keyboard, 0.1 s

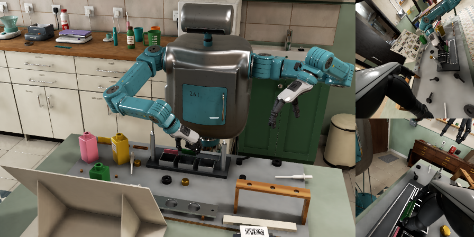R 39 760 1193, 0 95 33, 97 8 -24, 33, tips 15 14 124, 15 79 125, 6 44 63. L 358 579 1102, 0 100 0, 86 0 51, 96, tips 15 12 123, 21 -106 124, 4 -106 125. Base. Camera 834, 0 46 89, 100 0 0

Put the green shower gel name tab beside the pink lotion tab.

R> d1 f1 s1 l1 x15
